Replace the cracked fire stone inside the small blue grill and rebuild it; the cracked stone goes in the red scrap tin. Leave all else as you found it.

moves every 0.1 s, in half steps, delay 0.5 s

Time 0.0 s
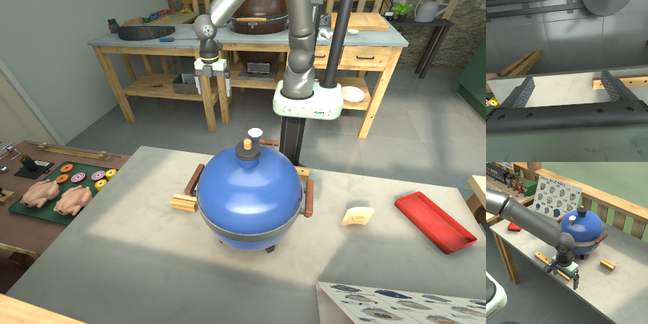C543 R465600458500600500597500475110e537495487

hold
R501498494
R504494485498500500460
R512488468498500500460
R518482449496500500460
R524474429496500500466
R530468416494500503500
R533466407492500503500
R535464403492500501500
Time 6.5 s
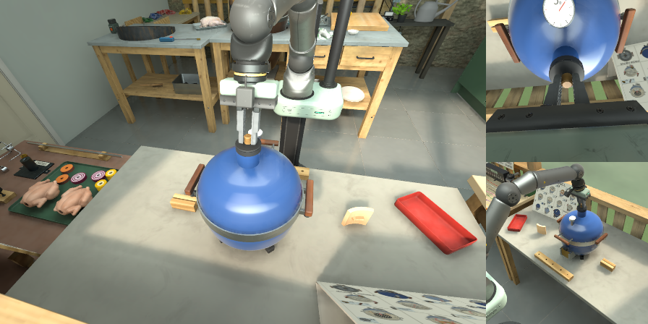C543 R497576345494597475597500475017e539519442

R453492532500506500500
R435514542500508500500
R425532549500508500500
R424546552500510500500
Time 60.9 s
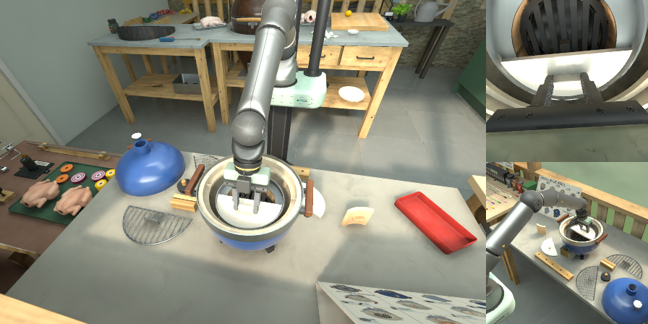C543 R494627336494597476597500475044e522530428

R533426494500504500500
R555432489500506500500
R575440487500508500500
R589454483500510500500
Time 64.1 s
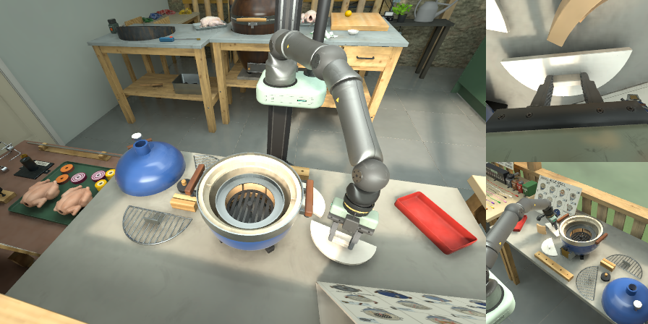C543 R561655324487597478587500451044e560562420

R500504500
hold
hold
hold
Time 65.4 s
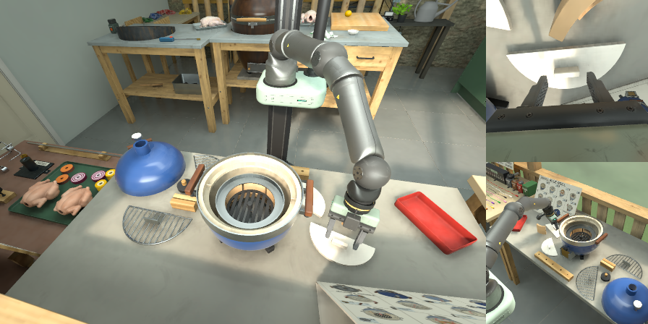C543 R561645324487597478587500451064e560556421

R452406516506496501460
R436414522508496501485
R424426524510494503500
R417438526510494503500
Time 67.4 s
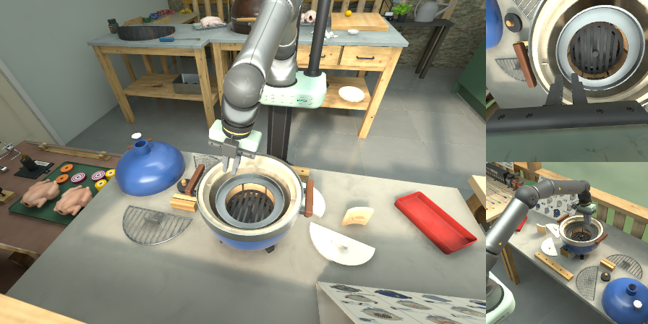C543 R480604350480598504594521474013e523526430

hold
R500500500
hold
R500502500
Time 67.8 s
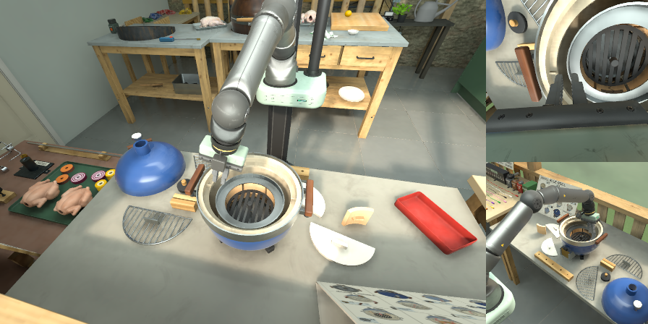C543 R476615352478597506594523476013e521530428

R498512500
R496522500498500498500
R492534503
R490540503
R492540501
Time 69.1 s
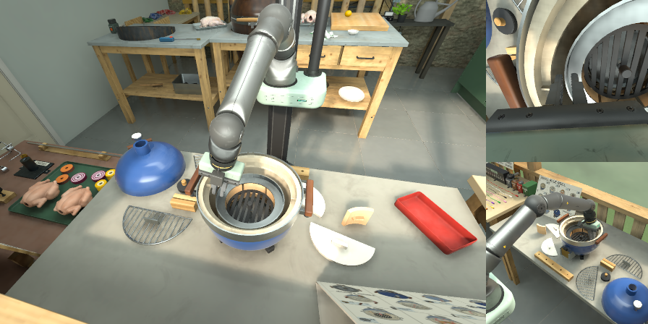C543 R474628352483598504595518476013e517536427

hold
R496504500500500500488
hold
hold
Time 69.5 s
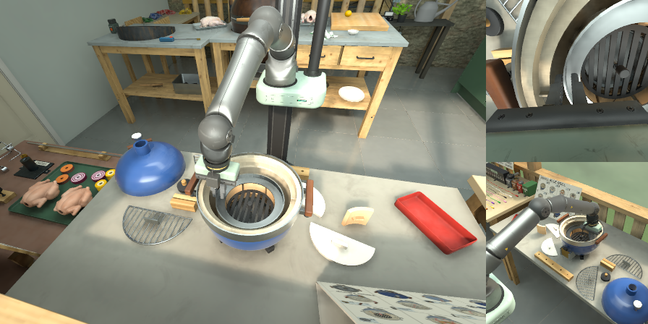C543 R474630352493600501597507475013e512537428

hold
hold
hold
R498490502503500508500
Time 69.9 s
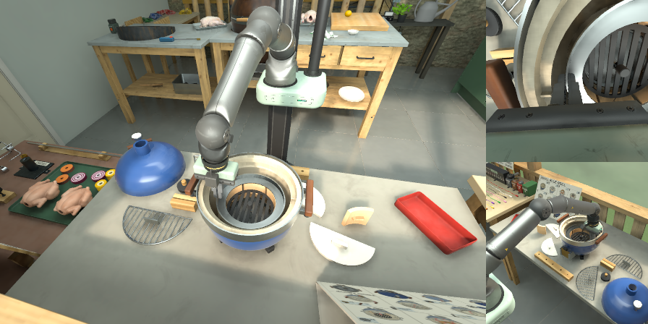C543 R474630352494600501597506475004e511537428

R498474502503500512500
R502456500504500518500
R506450497507500523500
R513444494508500529500
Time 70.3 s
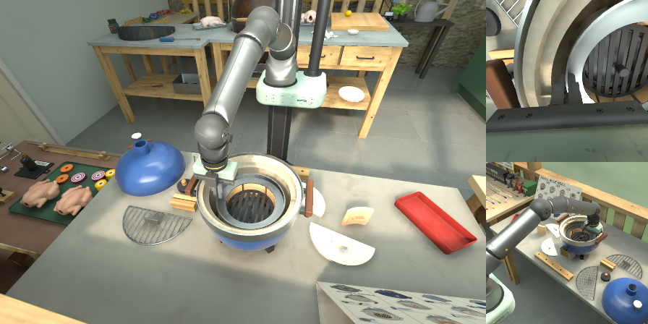C543 R474630352495600501597505475004e511537428

R520442496508500533500
R524442495508500535500
R525444493508500533500
R525446493507500527500
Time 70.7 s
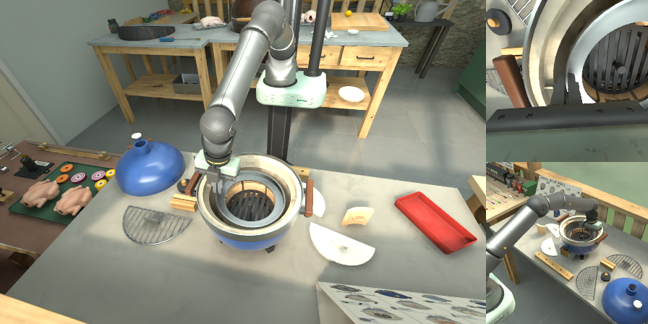C543 R475621352480598505595520476003e517533428

R524446495507500521500
R518450496504500514500
R514456496501500510500
R510458497504500514500
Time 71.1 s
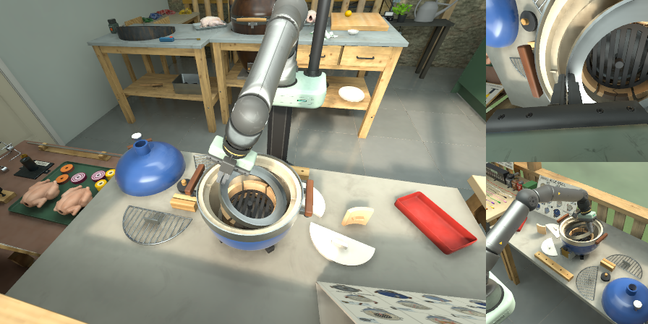C543 R479610351458590510587543477003e532530427

R510456499504500518500
R508450499504500520500
R508440499504500520500
R510432497504500518500
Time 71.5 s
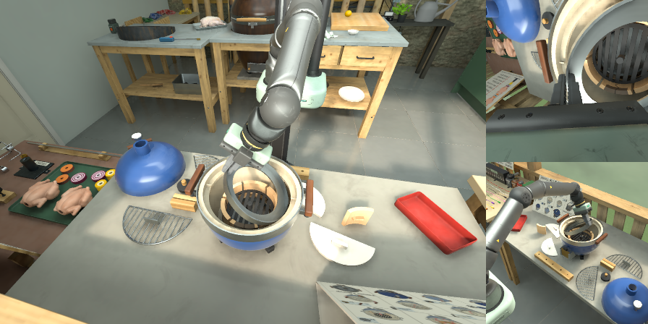C543 R483600350446583513580556479003e539530427

R514426496504500516500
R518430502503498510500
R529440506500494502500
R552456512500488498500
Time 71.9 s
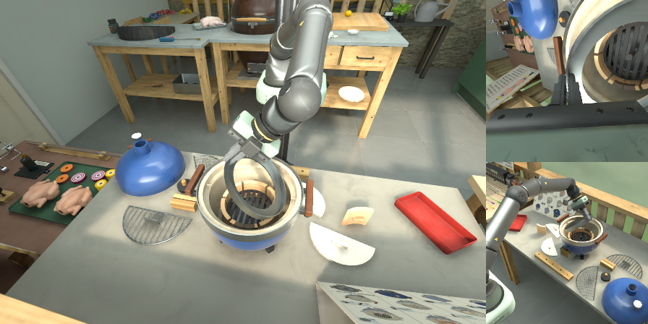C543 R484589350433573517570569482003e545530427

R575470519500484498500
R593486521500482498500
R601496522500480496500
R603508521500478496500
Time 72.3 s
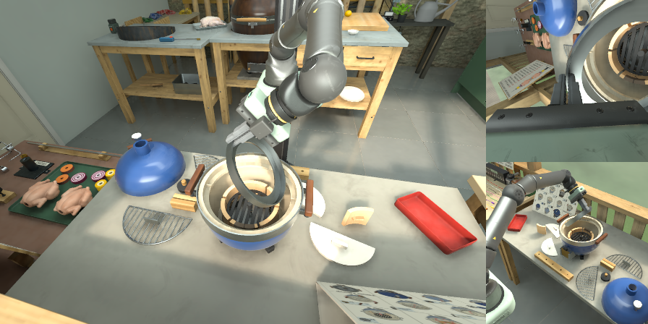C543 R489575350427567517565574485003e548527429

R601516522500478498500
R599522522500478498500e552474544
R599524522501480496500
R599526522501480496500
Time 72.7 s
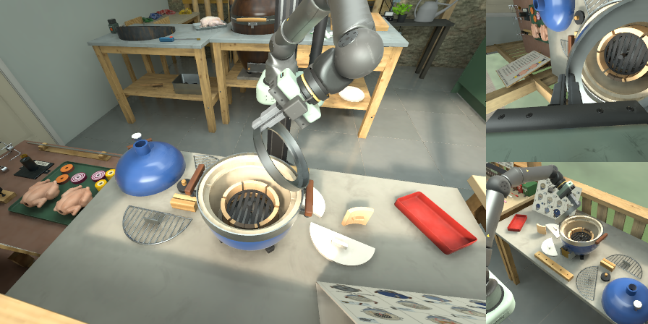C543 R507571354426567506567574494003e560515439

R599532522500480498500
R597536522500480498500
R597538522501478496500
R593542521501480496500
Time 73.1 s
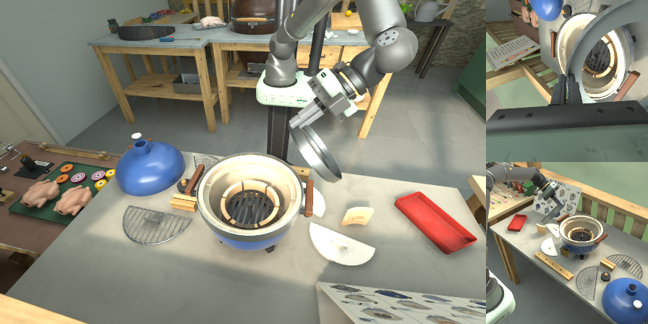C543 R530576359427568494567574505003e572509449

R593544521502480498500
R593548521502480498500
R591552521502482498500
R585556518502482498500
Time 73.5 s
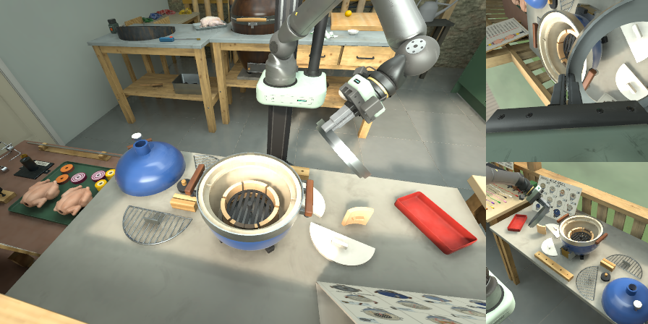C543 R551584363429568482566573516003e580507456

R581564518502482498500
R570570515502484498500
R558574513502488498500
R537568509502492498500
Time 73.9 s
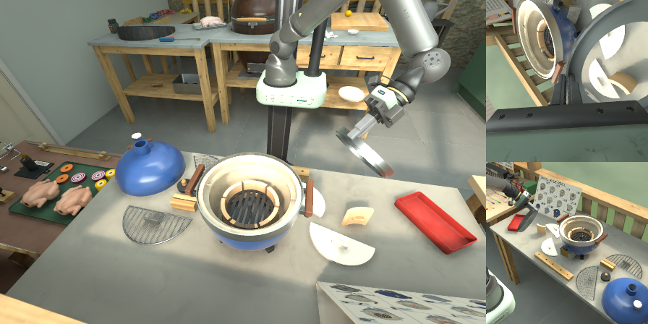C543 R571595368433569472564573526003e588510460

R517556504
R498548498503498494500
R487544494506500487500
R476544489511500478500
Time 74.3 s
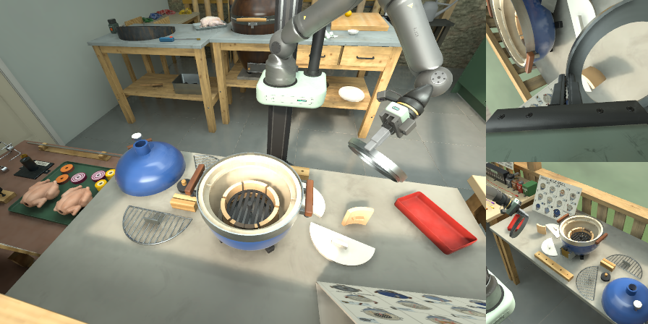C543 R588613371437569464560572534003e597517460

R472544483515500474500
R470544482516500470500
R470544482518500470500
R472546483518500470500
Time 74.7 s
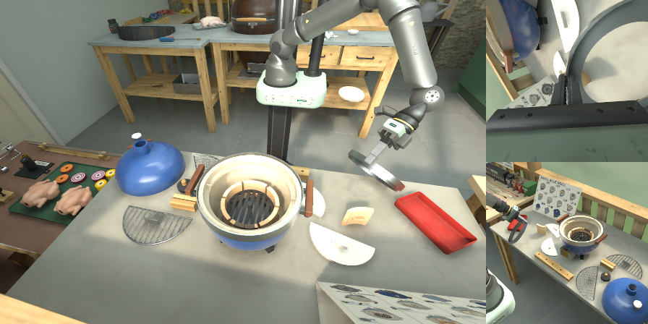C543 R587623371441573465563569536003e598522457

R476550485518500468500
R478552489518500468500
R481552490516500468500
R485552492516500470500
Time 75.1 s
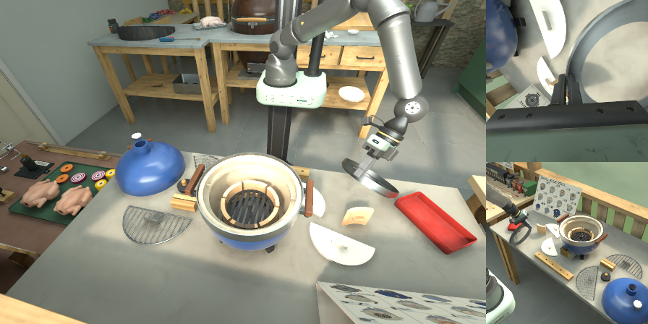C543 R581633367457587475575550543003e586522446

R489548493517500472500
R493542495515500474500
R496534497511500478500
R498522498506500485500
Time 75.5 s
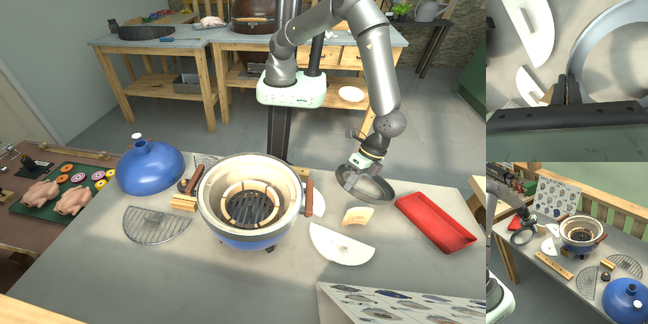C543 R576645364479597487584525549003e569526434

R500516502503500494510
hold
hold
hold
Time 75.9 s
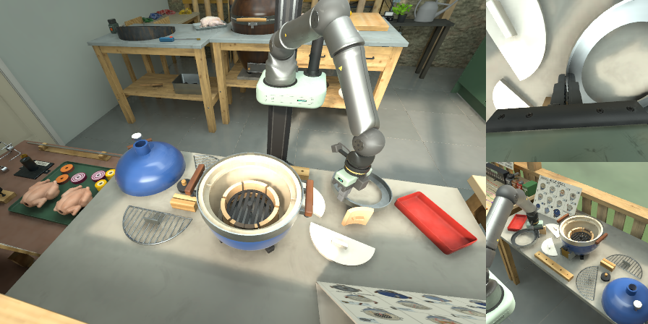C543 R574655363497600498586504550003e554534426

hold
hold
R500490500
R500478500
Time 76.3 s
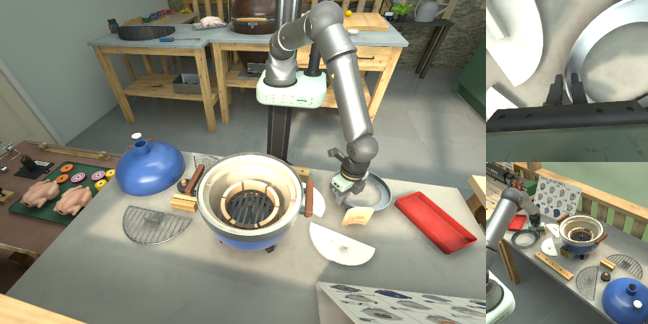C543 R574657363500600499586500550013e553535425

R498456500
R496436499
R492418499500502500500
R484406498502506500523
R469402494502510500500
R455406492500514500500
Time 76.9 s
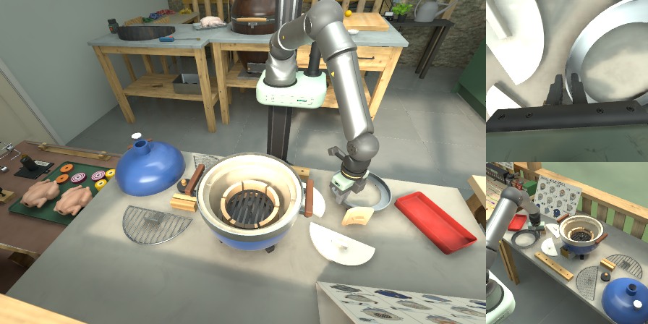C543 R574653363500600499586500550013e552532427

R440416491500518500500
R428426489500520500500
R417438484500524500500
R411448485502526500500
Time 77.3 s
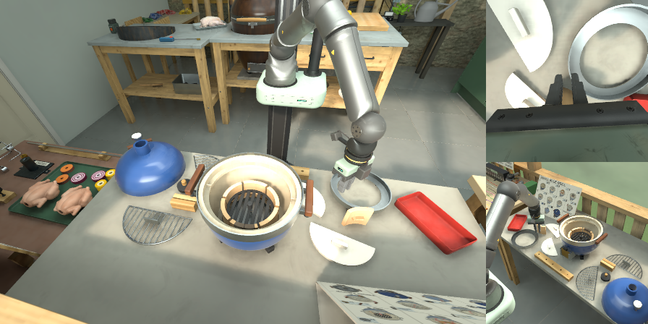C543 R571634362500600500588500548036e549520433

R407458483502528500500
R401468482500528500500
R397478483500528500500
R397486483500530500500
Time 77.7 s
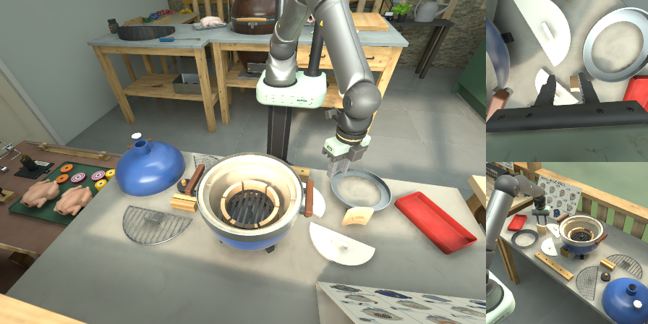C543 R557617360500600499594500535036e541512438

R397496483500532500500
R397506483500530500500
R399518482500528500500
R405530484500528500500
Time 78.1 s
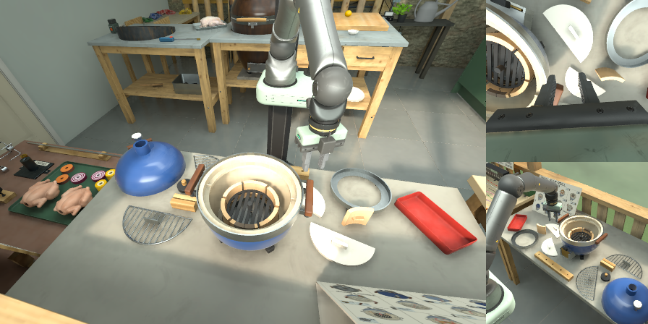C543 R533607356500600500599500511036e533512439

R426540487500522500500
R446544491500516502500
R473538493
R490526497498504500500
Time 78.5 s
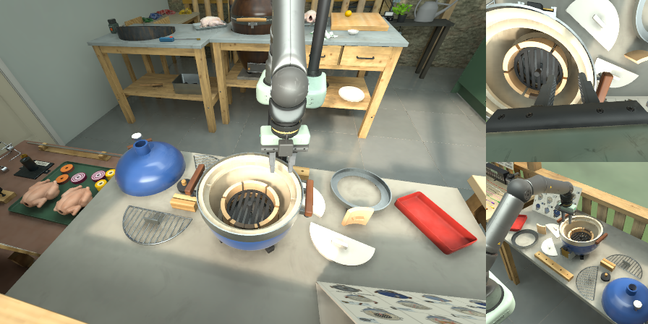C543 R513608352500600500600500491036e524517435

R498512500
hold
R500500500
hold
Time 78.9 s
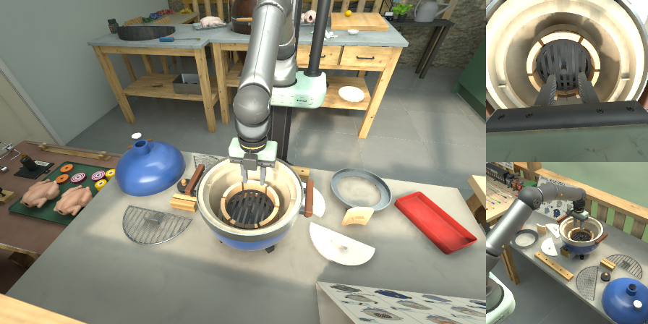C543 R498617350500600500597500476036e519525431

R500502498
R499510494
R499520490
R496538486500498500500
R496556484
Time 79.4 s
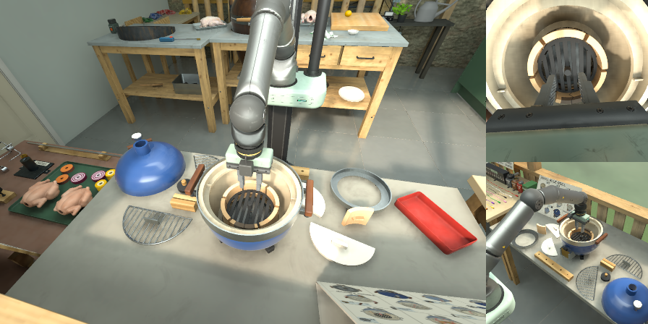C543 R498619350500600499597500475036e518526431

R497560488
R500554496
R500538500500500500500
R500526500
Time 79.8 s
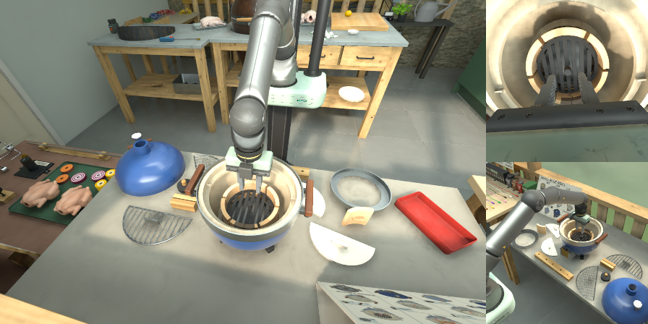C543 R498622348500600500597500475036e518530429

hold
hold
R500500500500500500464
hold
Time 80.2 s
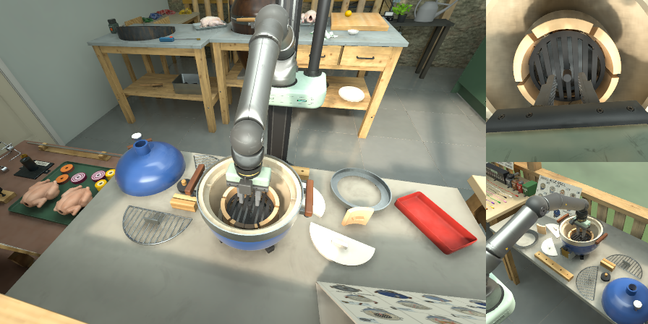C543 R497634346500600500597500476036e517538426

hold
hold
hold
hold
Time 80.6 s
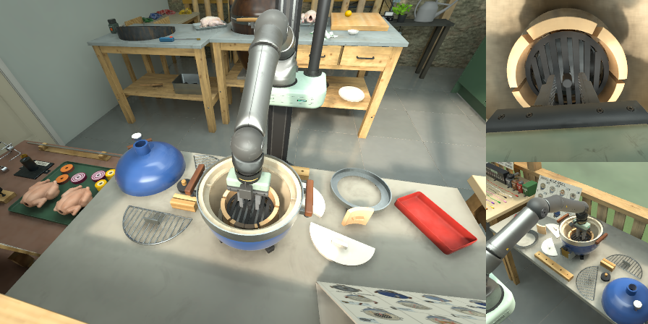C543 R497636346500600500597500476036e517539426

R500496500
R500492500
R500482500
R500470500
R500456500
R500438500
R501422510500502500500
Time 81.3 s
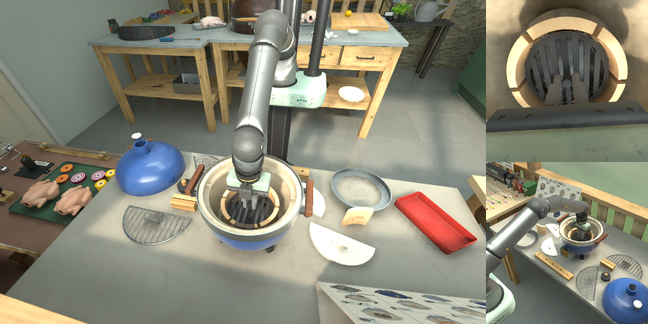C543 R497636346500600500597500476015e517538426

R501412524
R500414548500506500500
R499422571500508500500
R499436587500510500500
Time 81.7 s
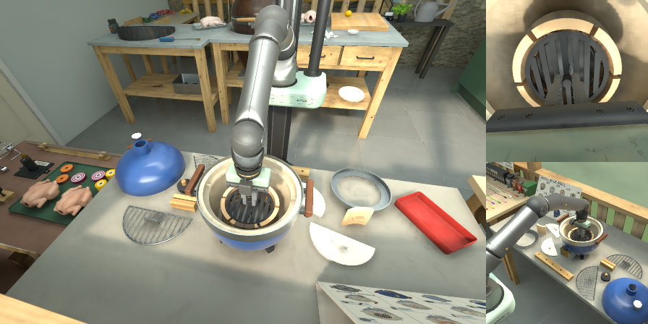C543 R497629346500600500597500476015e517534427

R498450597502512500500
R499468605502512500500
R497480609500514500500
R498496611500514500500
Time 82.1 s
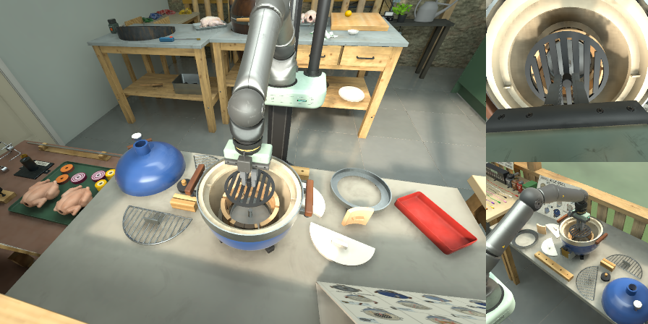C543 R497611354500600500596500472015e519516437

R499512607502512500500
R501532603502512500500
R499548593502512500500
R497568577502510500500
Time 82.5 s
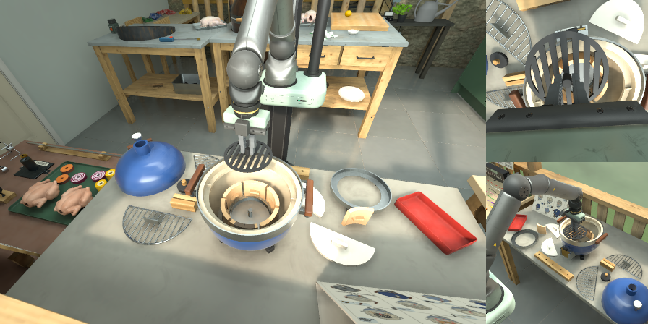C543 R497602376500600500593500464015e521498454

R499582559500506500500
R501592538500504500500
R500592520
R499588508
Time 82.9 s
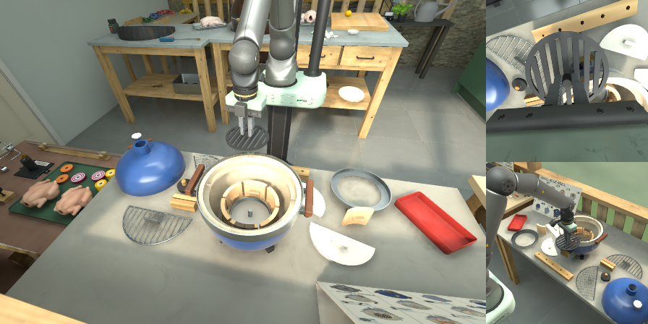C543 R497607399500600500589500455015e523491464

R500578502
R502568502
R500558500
R500542500
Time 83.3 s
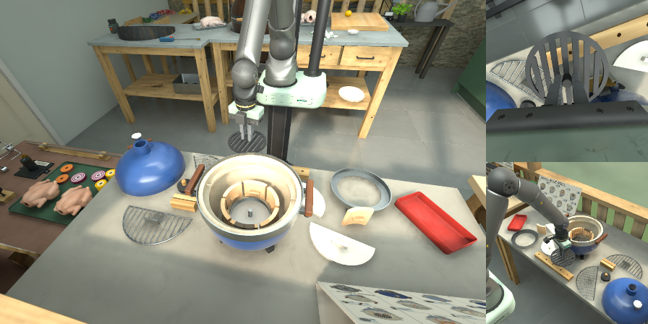C543 R497626410500600500587500451015e518496458

R500526500
R500516500
R500510500
R500504500
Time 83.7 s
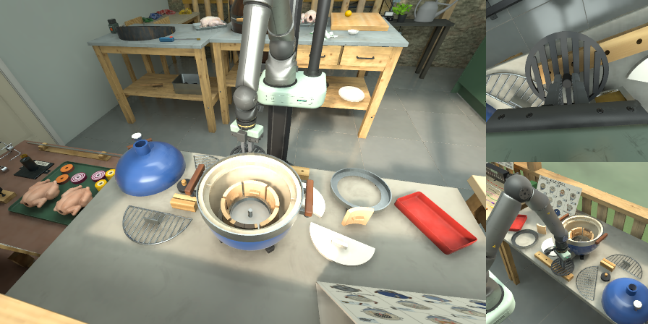C543 R497644411500600500587500451015e514506448

R500504500500500500521
hold
hold
hold
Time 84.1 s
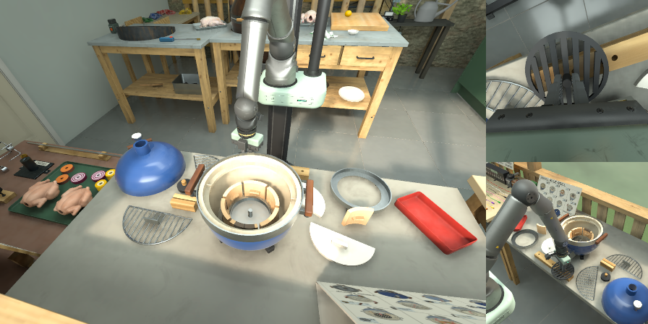C543 R497650411500600500587500451015e513509445

hold
hold
R500490500
R500476500
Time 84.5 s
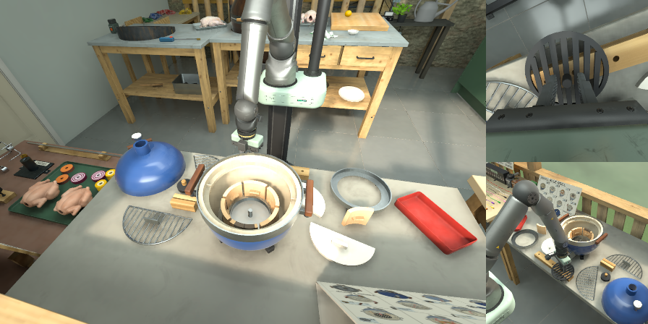C543 R497651410500600500587500451036e513510445

R500454500
R500434498
R499414490500494500500
R500404482502488500496
R498406468502478500500
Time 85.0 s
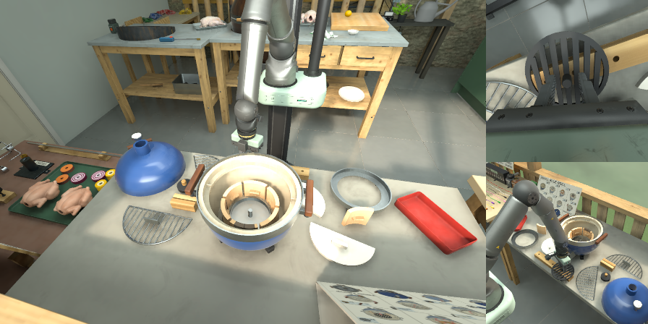C543 R497649410500600500587500451036e513508446

R496414454500470502500
R495430446500466502500
R499444444502464502500
R497458442502464502500
